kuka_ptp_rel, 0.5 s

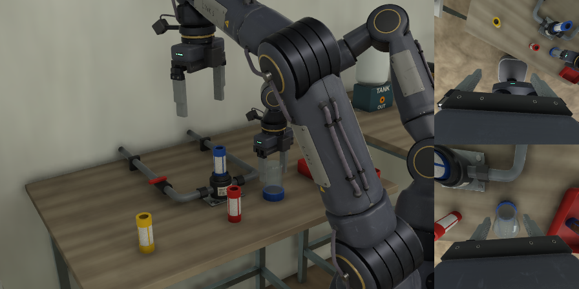R joints 8 32 22 100 -37 60 -137, 467 -180 74, 0 0 -100, -19 -98 0, 72. L joints -24 22 4 61 -20 106 24, 452 138 367, 0 0 -100, 0 -100 0, 110. Torso joints 465. Base. Camera -128 861 663, 55 -74 -39, -81 -59 -4

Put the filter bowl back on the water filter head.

R: PTP_REL {A1 0.26, A2 1.00, A3 -0.57, A4 0.85, A5 -1.00, A6 -2.05, A7 0.61}
R: GRIP(16.5)
